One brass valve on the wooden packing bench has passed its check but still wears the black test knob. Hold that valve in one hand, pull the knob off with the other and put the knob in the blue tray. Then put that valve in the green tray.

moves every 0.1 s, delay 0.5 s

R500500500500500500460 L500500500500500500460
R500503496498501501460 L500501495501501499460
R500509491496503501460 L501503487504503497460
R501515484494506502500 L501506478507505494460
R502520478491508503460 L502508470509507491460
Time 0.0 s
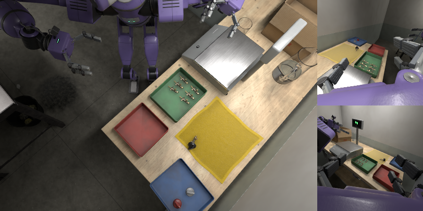C574 R446673352597516480479505402128e332668429 L571680391457518411414462534128e568736488

R501524475489508504460 L502509465509508490465
R501526473487509505460 L501511461509508489500
R501526473487508506467 L499512459508508487500
R501527474487506507500 L497513459507508486500
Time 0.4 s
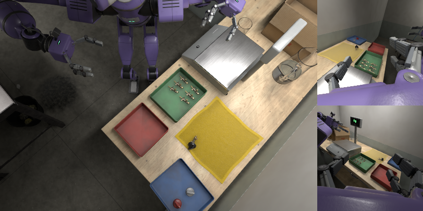C574 R446677348595516474474499403101e332668427 L571682385454525414414464536095e575731486

R501525475487505508500 L496515459505508486500
R501522478488503509500e503502479 L494515459502507486500
R501520481488501509500e503500480 L492516460500506485500
R501519484489498510500e503498481 L489518461497506485500
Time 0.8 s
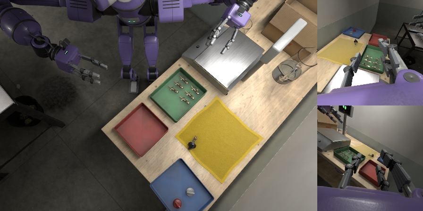C574 R447688337590517460464479409036e332668421 L572686369450544426414473543060e593717475

R502516487490496511500e504495482 L487520461495505485500
R502513490491495511500e505491484 L485520462493503486500
R503509493491494511500e504490486 L484520464491502486500
R503506495492493511500e504492487 L482522464489500487500
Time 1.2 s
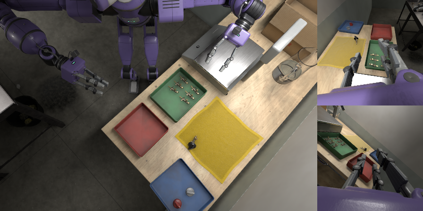C574 R447698327586519453464457417027e333670412 L569693351453558434415489552060e604705461

R503505497493492511500e504494488 L479525464487498488500
R504504498494491512500e503497488 L477526464487496490500e504498477
R506501499494490512500e503499487 L477525464488494491500e503500467
R507499499494490512500 L478526463491491494500e503501458
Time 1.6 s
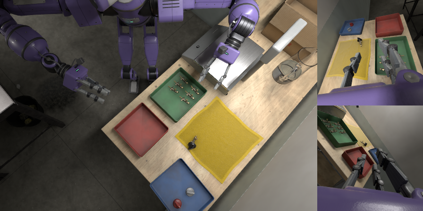C574 R449703322586527457481438424027e335668405 L562703332463561430419516556060e609699450

R508498500495490511500 L479525464495489497500e500502448
R509497500496491510500 L485521468500489499500e499494448
R509496499497492509500 L491516472504489501500e498486452
R513494499497493510500 L495514474507489503500e494489453
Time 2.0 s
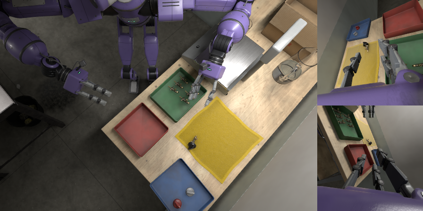C574 R450705321586536465500430428027e336666399 L554713317476554419420535548060e611696438

R521492495497494512500 L497513474510490504500
R530491489499497513500 L500512474513490504500
R536492482502504511500 L502510475514491505500
R536494477503510508500 L502508478515493505500
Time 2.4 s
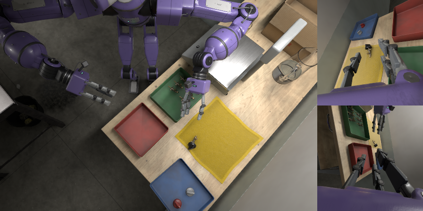C574 R454704321584548474521427435027e338668392 L548723303491554416414538533060e611694416

R532496478504513505500 L503507481516494505500
R528498479504515503500 L503506482516494504500
R524500479504516502500 L504505482515494504500
R521501480504516501500 L505504483515495505500
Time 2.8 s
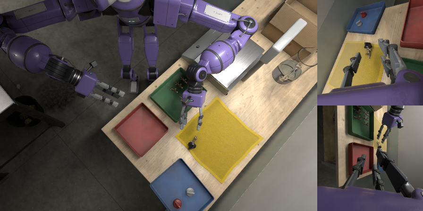C574 R466700316575562476536432436027e347671373 L547728291500568426407527525060e606696397

R518502483504514501500 L505504485514496505500
R515501486503512501500e521495483 L504503487512497503500
R510501490503509500500e517496488 L503502491509497502500
R506501493502506500500e510497493 L502501494505498502500
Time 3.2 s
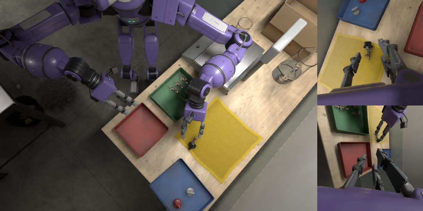C574 R479699307564568465525438425027e361669357 L549731283501583445403515521060e599699382

Re504500497 L500500498502499501500
hold
L500499500
hold
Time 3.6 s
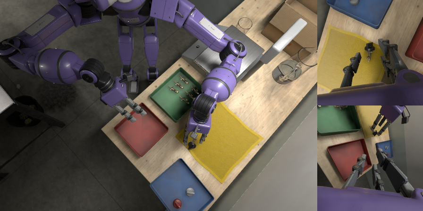C574 R486700300556572458512443419027e371668349 L551733277498592462402505518060e592700371

hold
L500507495
L499513491499501499500
L499516491
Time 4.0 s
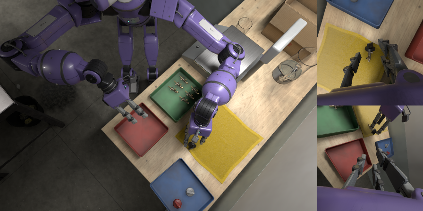C574 R487700299555572457510443418027e372668348 L551733277497593464402504518060e592700370

L499516492500501500500
L499515493
L499515494
L500514495
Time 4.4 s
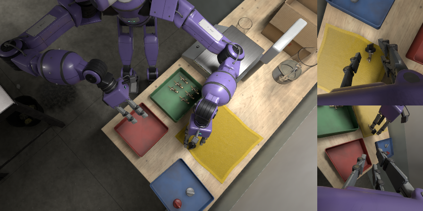C574 R487700299555572457510443418027e372668348 L551736275498593463402505518060e591701369

L500512496
L500506498
L500502499
hold
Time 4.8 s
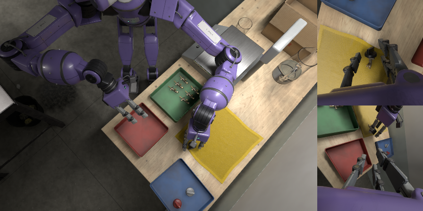C574 R487700299555572457510443418027e372668348 L551743272497593463402505519060e589704368

L500501500500500500460
L500501500500500500460
L500501500500500499460
hold
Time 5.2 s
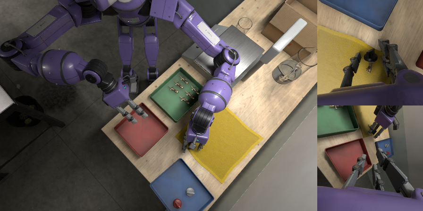C574 R487700299555572457510443418027e372668348 L551745271497593463402505519060e588705368

L500501499499500500460
L501501499499500500460
L501501500500500500490
L500502500500500500490
L500500500500500499490
R502499498 L500490500
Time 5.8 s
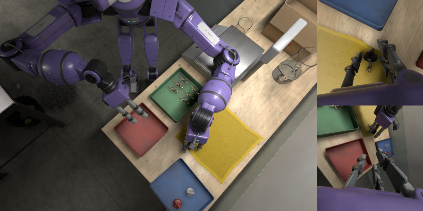C574 R486700299555572457510443418027e372668348 L550745271497593464402505519039e588705368

R503499497 L500479499500499500500
R504498496 L500469498501495503500
R504498496499501500500 L499467499503491505500
R505498495 L498475498505488507500
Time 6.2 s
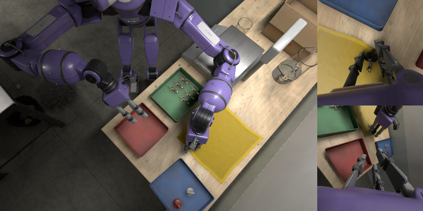C574 R487700299555572457510443418027e372668348 L550745270497593463402504519038e588705368

R506498493499501501500 L497486497505486508500
R507498492 L497492497505485508500
R508497493499501500500 L497492497505485508500
R508496492 L498491497505485508500
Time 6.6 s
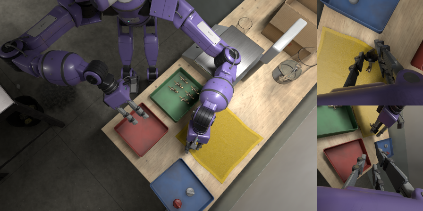C574 R488699298555572456510443418027e374668347 L550734270497594465401501512038e587701365

R508496491499501500500 L497492498505485508500
R509497490499502501500 L497493498505485508500
R510496489 L498492497504485508500
R510496489499501500500 L498491497505486508500
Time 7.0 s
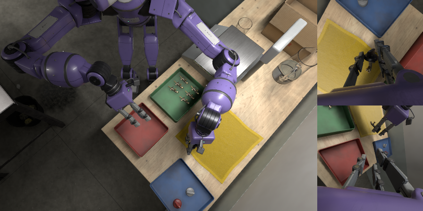C574 R491698295553571455509442419027e378667345 L549729269492595471401488489038e583699361

R509496490499502500500 L497491497505486508500
R509496490498502500500 L497492497505485508500
R510495489 L498493498505485508500
R511495489499501500500 L497492497505485508500
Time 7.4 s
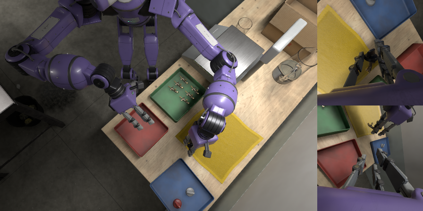C574 R495697291552571453508441419027e383667342 L548726268486596475407479469038e581698358

R510496490499502500500 L497491497505485508500
R510496490 L497492497505486508500
R510496489499501501500 L497492497505486508500
R510496489498501501500 L497492497505485508500
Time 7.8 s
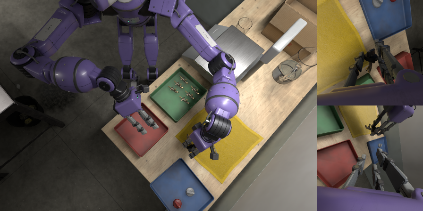C574 R499695286551571451506440420027e388666339 L547722267479596479420471447038e578697355

R510496490498502500500 L498492497505485508500
R509496490499502500500e513493497 L498491498504485508500
R510496489499501500500e513495497 L497491497504485508500
R510495489499501500500 L497492497505485508500e496502497
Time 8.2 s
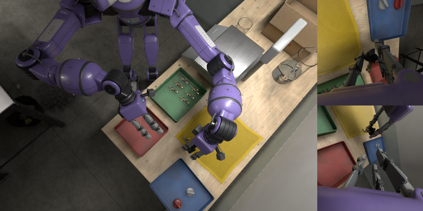C574 R504693281550570449505439421027e395665337 L546718265472594481438467429038e576696353

R510497490499502501500 L497493497505486509500
R509496489 L498492497505486508500
R510494490498501500500 L498490497505485508500
R509495490498501500500 L497491497505485508500
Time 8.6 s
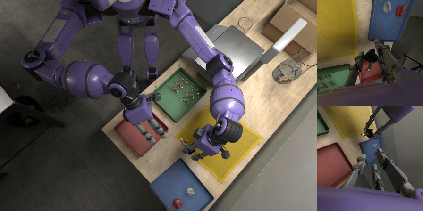C574 R508691277548570447504438422027e400663336 L545715264465591480461466414038e575695352

R509497491499501500500 L497492497505485508500
R508497491499502500500 L498492497505485509500
R508497492 L498492497505486509500
R507497493499501500500 L497491497505486508500
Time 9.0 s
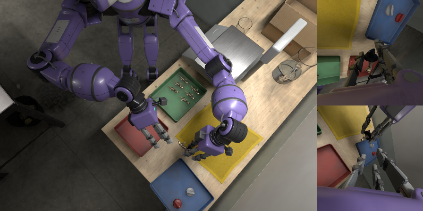C574 R513690272546570445503437422027e407663334 L544711263458588478486470406038e574695351

R506497493 L497492497505485508500
R505497494499501500500 L497492497505485508500
R505498495 L498492497505486508500
R504498496 L498492497504487508500
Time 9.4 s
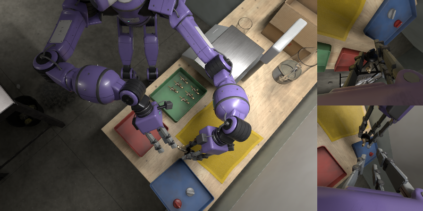C574 R516688268545569443501436424027e412662333 L542707261452584474512477403038e574696352

R503499497 L498493498504488507500e499506501
R503499497499501500500 L498494498503490505500
R502499497 L498497498502494504500
L500499499501497502500
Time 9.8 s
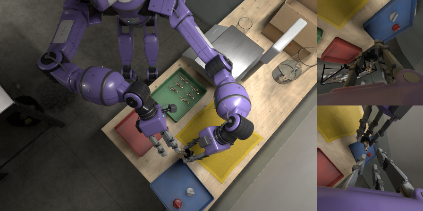C574 R519687265544568442501435424027e416662333 L541704260448580469536487407038e575697352

hold
hold
hold
R503504497501501500500
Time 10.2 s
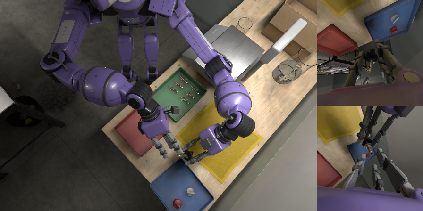C574 R521686263544568441500434425027e418661333 L540701259446576464552497415038e575699353

R506509494502502500500
R507511492502502500500
R507511492501502499500
R507511492501502499500
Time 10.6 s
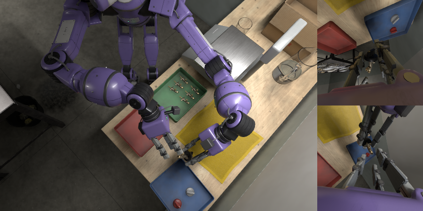C574 R521686263544568441500434425027e418661333 L540701259446576464553497415038e575699353

R506510492502502499500
R506509493502502499500
R505509494501502499500
hold
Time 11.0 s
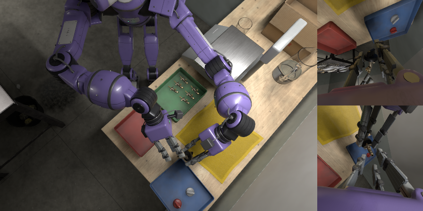C574 R524690260542569441498436423027e423663332 L541701259446576464553497415038e575699353

R500501499
hold
R500500500500500500473
hold
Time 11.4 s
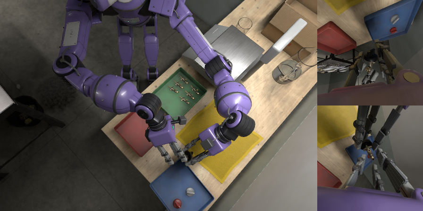C574 R526695257542570442494438421027e427665332 L541701259446576464553497415038e575699353

hold
hold
hold
hold
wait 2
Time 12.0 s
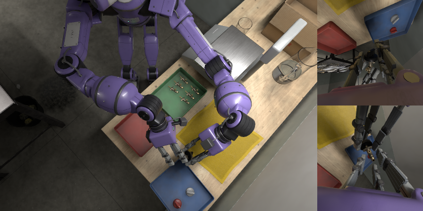C574 R526695256541570442494438422027e427666332 L541701259446576464553497415038e575699353

hold
L501501501
L502502501
L504504501
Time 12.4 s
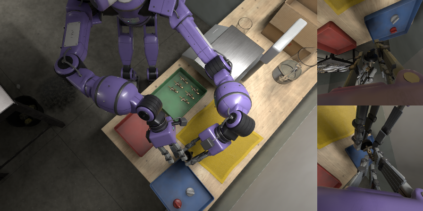C574 R526695256541570442494438421007e427666332 L540701259446576464553497415038e575699353

L506505501
L508506501
L510508501
L512510502
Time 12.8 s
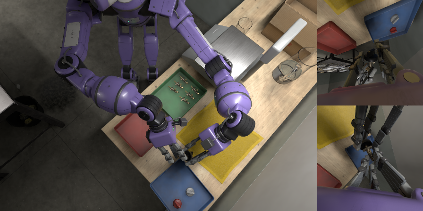C574 R526695257541570442494439421006e428666332 L541701259446576464553497415038e575699353

L515512502
L510507502
L509507502
L510508502
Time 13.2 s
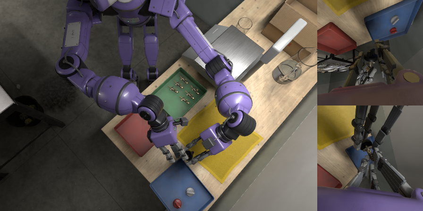C574 R528696257542570442494439421006e429666332 L542702259445575464552497415038e576700354

L510508502
L509506502
L507505501
L505504501
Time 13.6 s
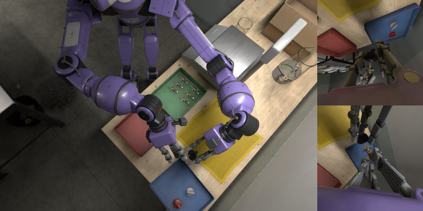C574 R526695257541570442494438422005e427666332 L547706260446576464553497415037e578701356

L503503500
L501502500
hold
hold
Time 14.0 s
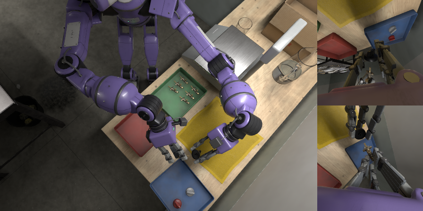C574 R526695257541570442494438422005e427666332 L551709261446576464553497415037e580702358

hold
R500501504 L499500498499502497500
R499502507501501500500 L497502495497505494500
R498504510501502500500 L495503492496508491500
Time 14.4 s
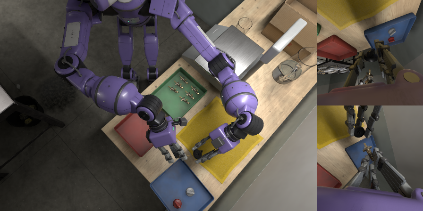C574 R526695257541570442494438422005e427666332 L552710261446576464553497415037e580702358

R498505513501502500500 L493504490495510489500
R498506516502502500500 L493504490494511488500
R498506518502503499500 L493505490494512488500
R498507520502503499500 L494505489494512488500
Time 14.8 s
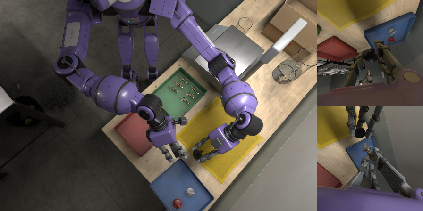C574 R526696258541570442494439421005e427666332 L552711260448578465549493413037e579701357

R498509522502503500500 L493504488494512487500
R497509522503503500500 L493504489494512487500
R497509522503503500500 L493504489494512487500
R497509523502503500500e493497501 L494505489494511488500
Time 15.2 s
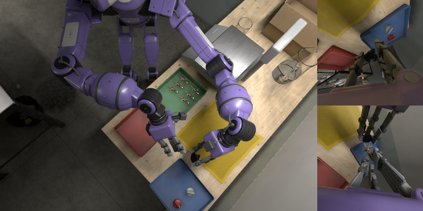C574 R525698265539571442490440420005e423666332 L549713256456584466531479407037e575698353

R498509523502504500500e495497501 L493504489493511488500
R497508523502504500500 L493504489493512488500
R497508523503503500500 L493505489494512487500
R497508522503503499500 L493505488494512487500
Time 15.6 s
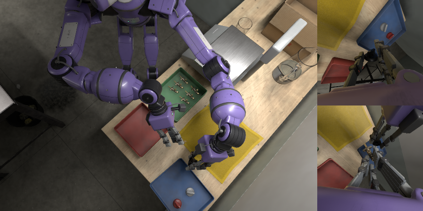C574 R524702275537573442486443419005e420667332 L546715251467588466508467406037e571695349

R498508522502503499500 L493504489494512488500
R498509523502503500500 L493504489494512488500
R498509523502504500500 L493504489494511487500
R498509523503504500500 L493504489494511487500
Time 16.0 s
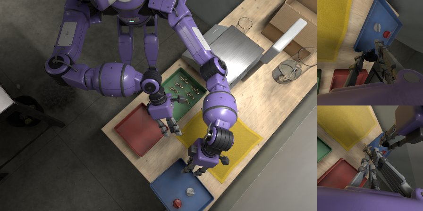C574 R522706286534575443481446418005e418666332 L542717245479590462481458411037e567693346

R497509523503503500500 L493504489494512488500
R497508522502503500500 L493504488494512488500
R497508522502503500500 L493504489494512488500
R498509523502503500500 L493504489493512488500
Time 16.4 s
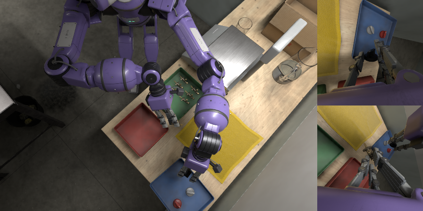C574 R521709295532576443476448418005e418668332 L540719240488590458460457419037e564692344

R498509523502504500500 L493505489493512488500
R498508523502504499500 L493507489494512488500
R497508523503503499500e503500500 L494510489495511488500e495507499
R497509522503503500500 L495520492496508491500e496514501
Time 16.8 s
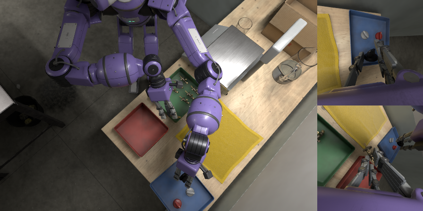C574 R520713305529577444472451418005e418669332 L537721235497587451438460432037e561692343

R498508520502503500500 L497531496497505495500
R499507518502503500500 L500535498
R499506516502502500500 L500534500
R498505513501502500500 L499526500
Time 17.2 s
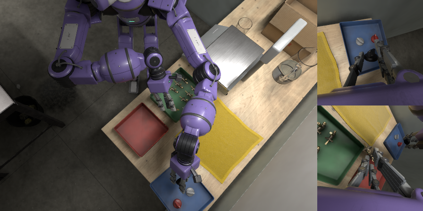C574 R519717315527579445467454418005e420670332 L534724230503583444421468448037e559694342

R498504511501502500500 L499518500
R499503509 L500513501
R500502506 L501512501500500500515
R500501503 L501507500
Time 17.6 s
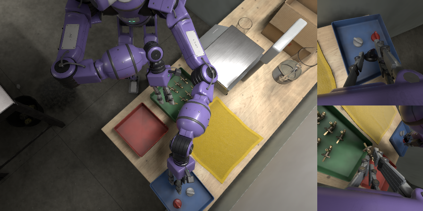C574 R518720323525580446464456418005e422671331 L533738229505581441417470453037e559702344

hold
L500500500
hold
hold
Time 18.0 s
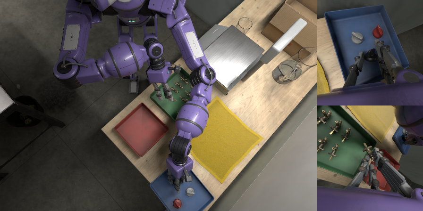C574 R517722327524581446462457418005e423672331 L533745229505581441417470453037e559705344

hold
hold
L502489500500500500513
R501501500 L505476500500500500528
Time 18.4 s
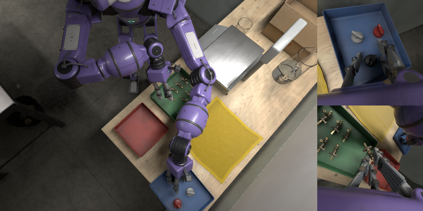C574 R517722328524581446462457418005e424672331 L533745229505581441417470453053e559705344

R506506501 L511464503
R512512501 L517460509
R518519500500501500500 L528463517
R521524500 L536472524
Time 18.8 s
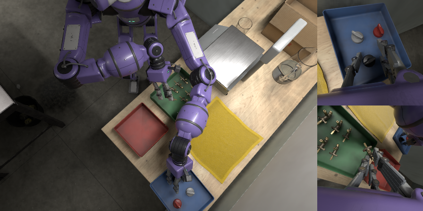C574 R517722327524581446462457418005e424672331 L533744229505581441417470453053e559705344

R518526500500500499500 L540477527
R512527500 L540478528
R506524500 L538479527
R504520500 L534481524
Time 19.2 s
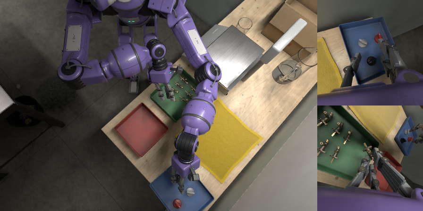C574 R522727327523581446462457418005e429675331 L541727233505581441417470453075e567698347

R502516501 L526486519
R500512501 L518491513
R499509500 L509496506
R500509499500500500519
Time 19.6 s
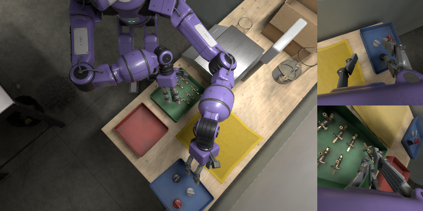C574 R528738327524581446461457418005e434683332 L558717245505580441417470453081e582694358

R500506499
hold
hold
L500500500
